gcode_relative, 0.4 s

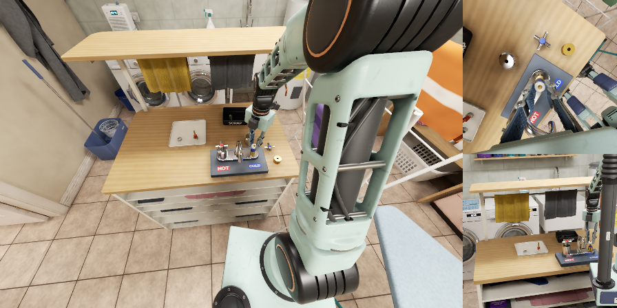R 463 109 116, 0 0 -100, -51 -86 0, 24. Camera -7 146 645, 60 9 -80, 15 -99 0

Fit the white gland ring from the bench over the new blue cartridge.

G91 G1 X0.0 Y0.0 Z-9.7 A0.0 B0.0 C0.0 S20.4
